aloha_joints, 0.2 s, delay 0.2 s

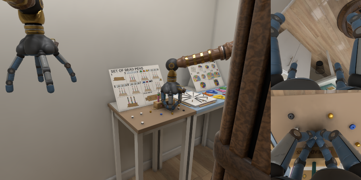R joints 51 30 -104 81 30 -75 -3, 528 -107 818, 0 0 -100, 64 77 0, 8, tips 0 -15 179, 13 0 179, 0 13 179, -15 0 178. L joints 107 61 -106 114 57 -89 117, 419 572 1090, 0 0 -100, 26 -97 0, 195, tips 0 110 179, 110 0 179, 0 -110 179, -110 0 179. Torso joints 658. Base. Camera -261 470 1225, 89 -37 -28, -39 -92 -2
[1.864, 1.063, -1.856, 1.991, 0.993, -1.545, 2.045, 1.00, 0.000, 0.110, 0.179, 0.110, 0.000, 0.179, 0.000, -0.110, 0.179, -0.110, 0.000, 0.179, 0.888, 0.521, -1.823, 1.414, 0.524, -1.307, -0.049, 0.04, 0.000, -0.015, 0.179, 0.013, 0.000, 0.179, 0.000, 0.013, 0.179, -0.015, 0.000, 0.178, 0.658, 0.000, 0.000, 0.000]

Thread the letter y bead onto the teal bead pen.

[1.865, 1.064, -1.856, 1.992, 0.993, -1.545, 2.045, 1.00, 0.000, 0.110, 0.179, 0.110, 0.000, 0.179, 0.000, -0.110, 0.179, -0.110, 0.000, 0.179, 0.912, 0.532, -1.831, 1.471, 0.527, -1.352, -0.039, 0.00, 0.000, -0.010, 0.177, 0.005, 0.000, 0.175, 0.000, 0.005, 0.175, -0.008, 0.000, 0.175, 0.658, 0.000, 0.000, 0.000]
